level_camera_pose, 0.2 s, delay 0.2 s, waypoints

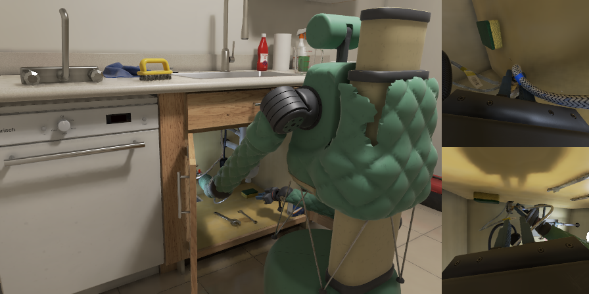R 236 813 1759, -62 38 68, -63 27 -73, 20. L 43 872 1952, 63 58 52, -65 76 -5, 15. Base. Camera 906, 0 28 96, 100 -1 0
R559703690438538568437527427020 L511718738563558552435576495015 B500500500

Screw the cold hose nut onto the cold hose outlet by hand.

L510718738540577550414550492008
